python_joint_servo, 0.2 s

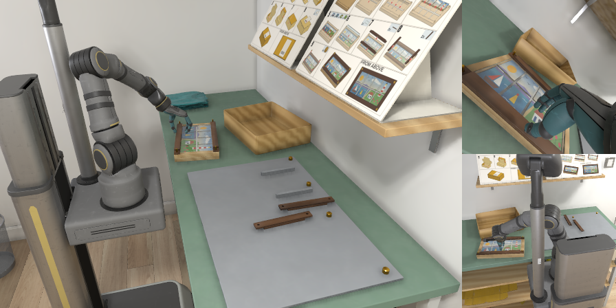R joints -129 17 -64 118 -28 47 96, 282 328 71, 0 5 -100, 99 -17 -1, 31, tips 12 18 105, 18 61 105, 4 62 105. Torso joints 438. Base. Camera 184 -1011 631, 19 87 -45, 97 -23 -3
arm.servo_j([-2.250, 0.295, -1.119, 2.054, -0.482, 0.815, 1.670])
arm.gripper.move(0.031)
arm.move_thumb(0.012, 0.018, 0.105)
arm.move_index(0.018, 0.061, 0.105)
arm.move_middle(0.004, 0.062, 0.105)
torso.move(0.438)
base.move(0.000, 0.000, 0.000)

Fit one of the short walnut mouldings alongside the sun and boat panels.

arm.servo_j([-2.167, 0.230, -1.221, 2.086, -0.524, 0.830, 1.647])
arm.move_index(0.017, 0.061, 0.105)
